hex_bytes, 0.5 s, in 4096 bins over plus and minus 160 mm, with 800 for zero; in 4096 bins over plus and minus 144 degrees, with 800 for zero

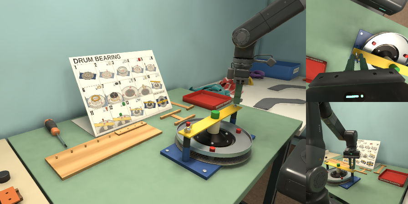R 313 255 746, 0 100 0, -33 0 -94, 15. Base. Camera 1239, 1 34 94, 100 -2 0

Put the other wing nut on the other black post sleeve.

7F4801827800800800FFF800800800
